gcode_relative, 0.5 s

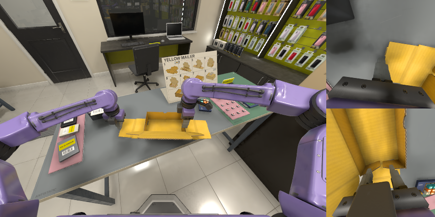R 477 -110 76, 0 0 -100, 100 -4 0, 50. L 489 249 13, 0 1 -100, 0 -100 -1, 0. Base. Head 0 46. Camera 127 3 532, 70 0 -72, 0 -100 0

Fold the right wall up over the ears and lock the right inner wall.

T1 G91 G1 X0.0 Y0.0 Z0.0 A0.0 B0.0 C0.0 S50.9
T2 G91 G1 X-0.8 Y-22.6 Z33.7 A-7.8 B0.2 C-0.2 S0.0
